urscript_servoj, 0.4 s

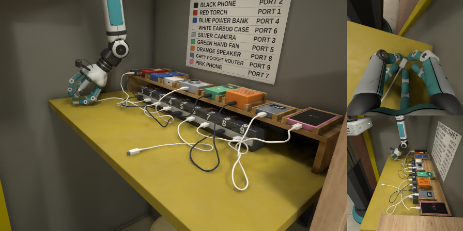R joints -24 77 93 -141 -48 118, 336 253 28, -60 24 -77, 58 79 -20, 33, tips 0 -24 147, 23 -8 146, 15 20 146, -14 20 146, -24 -8 146. Torso joints 964. Base. Camera 27 -681 300, 62 71 -34, 77 -64 5
servoj([-0.4222, 1.3428, 1.6154, -2.4627, -0.8326, 2.0646])
rq_move(202)
set_thumb([0.000, -0.024, 0.147])
set_index([0.023, -0.008, 0.146])
set_middle([0.015, 0.020, 0.146])
set_ring([-0.014, 0.020, 0.146])
set_little([-0.024, -0.008, 0.146])
set_torso([0.964])
set_base([0.000, 0.000, 0.0000])

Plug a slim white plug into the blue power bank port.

servoj([-0.4090, 1.3825, 1.5647, -2.4787, -0.8417, 2.0709])
rq_move(223)
set_thumb([0.000, -0.016, 0.147])
set_index([0.015, -0.004, 0.146])
set_middle([0.010, 0.014, 0.146])
set_ring([-0.010, 0.013, 0.147])
set_little([-0.016, -0.005, 0.147])
set_base([0.000, 0.000, 0.0001])
